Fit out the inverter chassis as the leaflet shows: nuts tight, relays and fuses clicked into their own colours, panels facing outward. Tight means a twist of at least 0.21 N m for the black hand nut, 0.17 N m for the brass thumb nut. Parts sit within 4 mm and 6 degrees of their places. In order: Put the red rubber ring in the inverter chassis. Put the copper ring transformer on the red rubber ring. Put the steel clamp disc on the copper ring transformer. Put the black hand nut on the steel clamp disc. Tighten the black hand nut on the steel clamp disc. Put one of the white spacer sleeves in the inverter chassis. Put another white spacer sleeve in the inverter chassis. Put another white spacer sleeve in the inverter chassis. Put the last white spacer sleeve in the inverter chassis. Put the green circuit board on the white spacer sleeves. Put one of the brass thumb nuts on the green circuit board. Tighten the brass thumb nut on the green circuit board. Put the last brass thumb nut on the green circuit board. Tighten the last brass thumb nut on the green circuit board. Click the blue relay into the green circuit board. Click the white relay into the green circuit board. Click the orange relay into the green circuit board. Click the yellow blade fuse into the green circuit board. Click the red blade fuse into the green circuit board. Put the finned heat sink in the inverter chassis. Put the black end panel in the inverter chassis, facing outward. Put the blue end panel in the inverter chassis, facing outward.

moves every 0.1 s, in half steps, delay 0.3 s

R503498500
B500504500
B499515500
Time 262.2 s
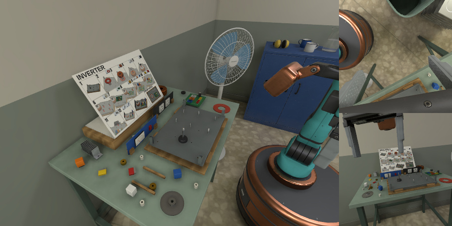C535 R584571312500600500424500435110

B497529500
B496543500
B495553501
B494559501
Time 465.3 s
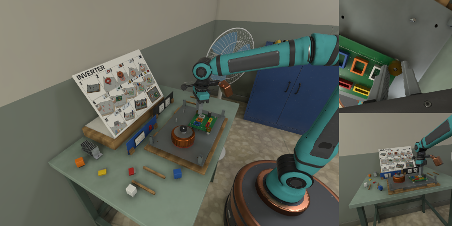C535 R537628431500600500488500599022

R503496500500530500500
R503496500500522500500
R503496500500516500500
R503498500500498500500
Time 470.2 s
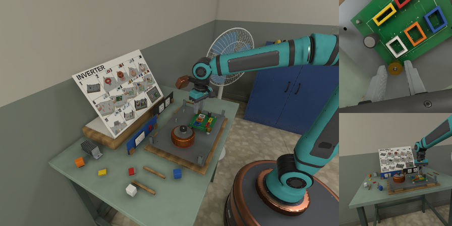C535 R537628431500600500422500438031

R501496498502500501480
hold
hold
hold
hold
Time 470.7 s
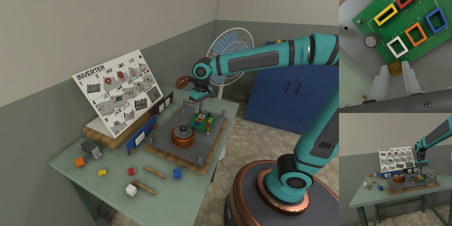C535 R537628431500600500422500438022

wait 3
R501498498500512500500
R501498498500524500500
R501498498500534500500
R501498498500494500500
hold
hold
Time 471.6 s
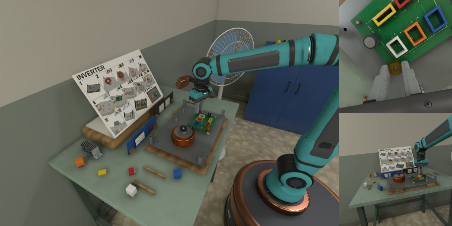C535 R537628431500600500418500443022

hold
hold
R501498498500510500500
R500498500500522500500
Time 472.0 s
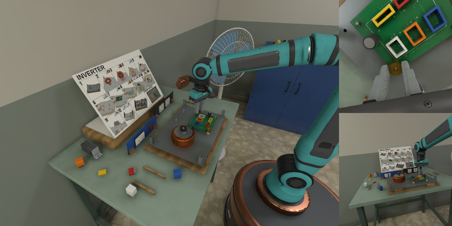C535 R537628431500600501420501440022

R501498498500524500500
hold
hold
hold
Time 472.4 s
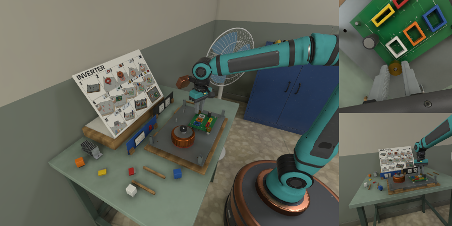C535 R537628431501600501417501444022

hold
R501498498499504502514
R501498498499504502507
hold
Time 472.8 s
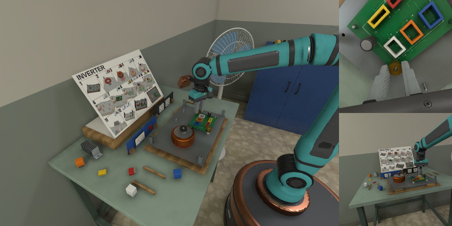C535 R537628431501600501415501448022

hold
R503498500502500501500
hold
hold
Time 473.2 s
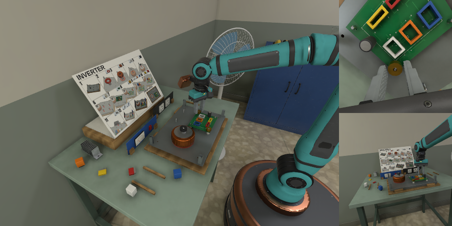C535 R537628431500600500414500449029

R503496500500500500500
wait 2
R501480498500498500500
R498460493500492500500
R491442471500474500500
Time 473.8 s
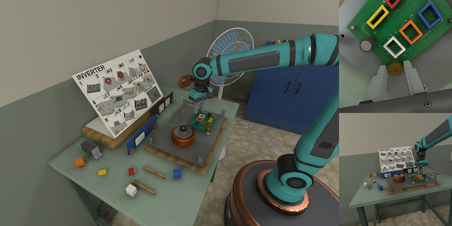C535 R537628431500600501414500449029

R482436447500454500500
R473442427500434500500
R470454416500422500513
R468464409497416500500
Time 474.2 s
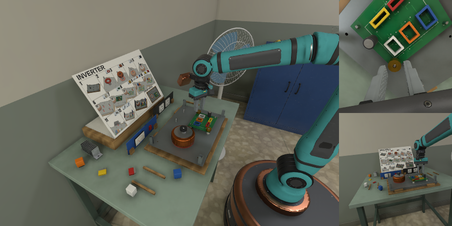C535 R536622429500600501418500442029

R468472406497416500500
R468478406497414500500
R465482406499414502500
R466486405497414500500
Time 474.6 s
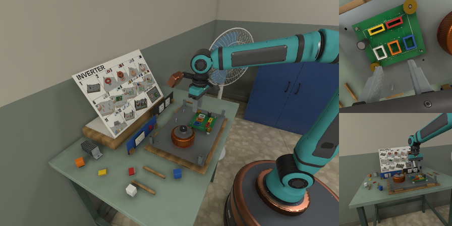C535 R531615415500600501451501413042

R466490405497414500500
R466492405497414500500
R466496405497414500500
R466498405497414500500
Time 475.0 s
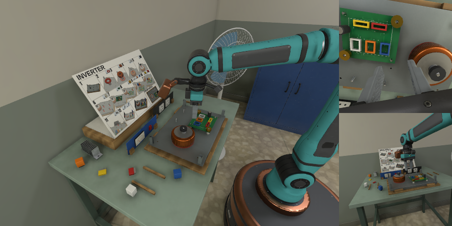C535 R525612399500600500499500400042

R466502405499414502500
R466504405499412502500
R466508405500412500500
R466512405498414499500
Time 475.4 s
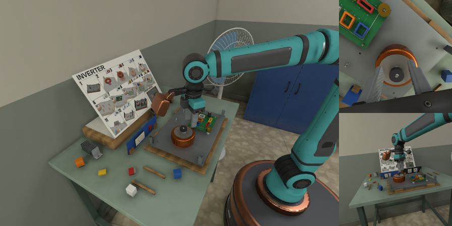C535 R520611384500600500547500412042

R465516406498414499500
R466524407497414500500
R468530409497416500500
R471538414497422500500
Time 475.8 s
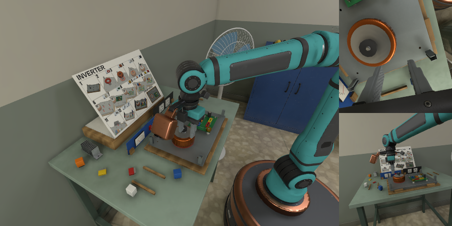C535 R514613368500600501584500446042

R473544421498430499500
R478550436500442500500
R484552454500458500500
R491546471499474502500
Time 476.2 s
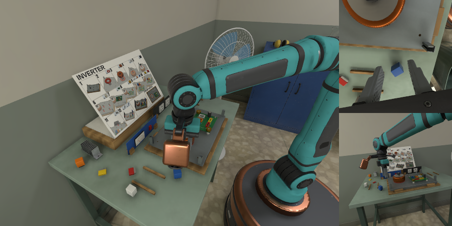C535 R508619353500600500600500491042

R496536486
R501520493499494502500
hold
hold
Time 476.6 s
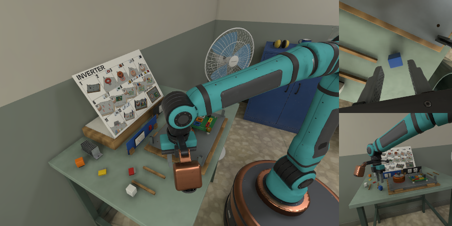C535 R505627345501600500599499515042

hold
hold
R503514500500502500500
R504530498
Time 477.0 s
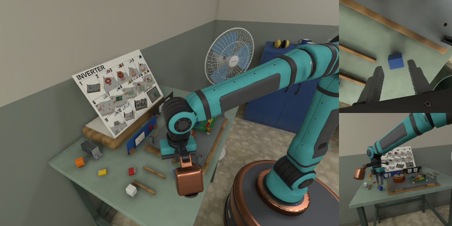C535 R505629345500600500599500517042

R504540498500502500500
R504536498
R503528500
R503522500
hold
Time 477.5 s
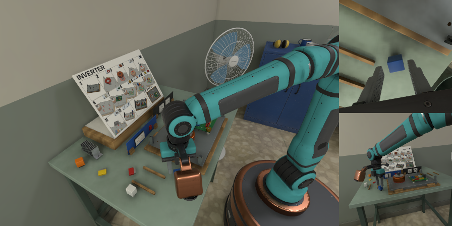C535 R505634345500600500599500516042

hold
hold
hold
R503498500500500500472
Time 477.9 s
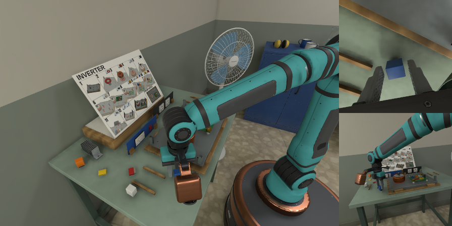C535 R505638345500600500599500516042

hold
hold
hold
hold
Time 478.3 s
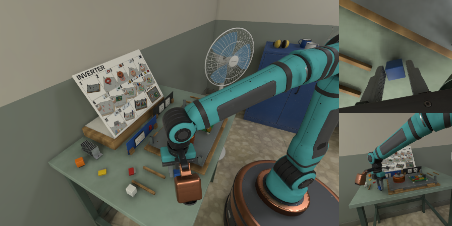C535 R505638345500600500599500516027

hold
R502478501
R505456507500502500500
R517426526500510500500
R533408550500518500500
R557408575500526500500
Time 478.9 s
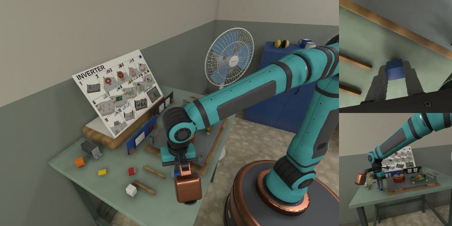C535 R505636345500600500599500515027

R578420591500532500500
R594440599500536500500
R603456602502538501500
R602470609502540501500
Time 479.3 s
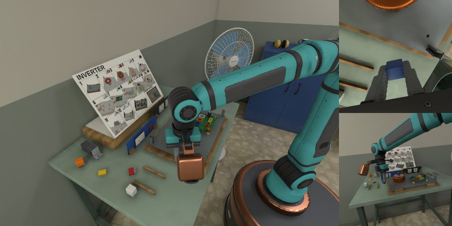C535 R513622355500600499600500503027

R596482615503542500500
R579492626501542498500
R558500635501540498500
R530508637501536498500
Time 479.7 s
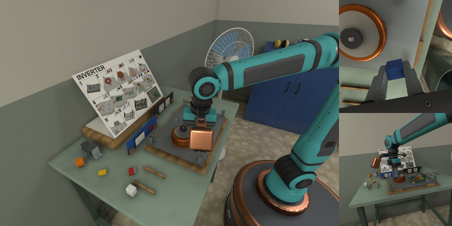C535 R529616373499600499598500480027

R508516628503532500500
R491522611503526500500
R482524588503520500500
R483524562
